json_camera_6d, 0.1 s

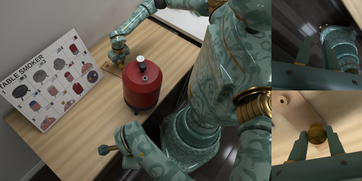R -93 -154 1199, -2 51 86, 82 -49 31, 35. L -12 233 722, 0 52 85, 10 -85 52, 22. Base. Camera 1812, 1 -51 -86
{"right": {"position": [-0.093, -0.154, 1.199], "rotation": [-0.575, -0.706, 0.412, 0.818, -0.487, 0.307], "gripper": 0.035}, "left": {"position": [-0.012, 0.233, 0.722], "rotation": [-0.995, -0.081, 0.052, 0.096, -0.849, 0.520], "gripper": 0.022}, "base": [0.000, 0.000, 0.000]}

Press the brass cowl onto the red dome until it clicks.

{"right": {"position": [-0.090, -0.170, 1.154], "rotation": [-0.576, -0.705, 0.414, 0.817, -0.489, 0.304], "gripper": 0.025}, "left": {"position": [-0.011, 0.233, 0.722], "rotation": [-0.995, -0.081, 0.052, 0.096, -0.849, 0.520], "gripper": 0.022}, "base": [0.000, 0.000, 0.000]}
